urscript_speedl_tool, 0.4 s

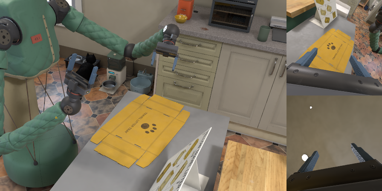R -199 605 1092, 30 -95 11, -83 -20 53, 100. L 147 760 1385, -21 56 -80, -98 -11 18, 100. Camera 1010, 3 57 82, 100 -6 0

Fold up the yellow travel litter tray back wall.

speedl(in_tool([0.077, 0.010, -0.005, -0.59, 0.24, -0.36]), a=5) # right
rq_move(23) # right
speedl(in_tool([0.001, -0.024, 0.077, -0.02, -0.21, 0.09]), a=5) # left
rq_move(23) # left
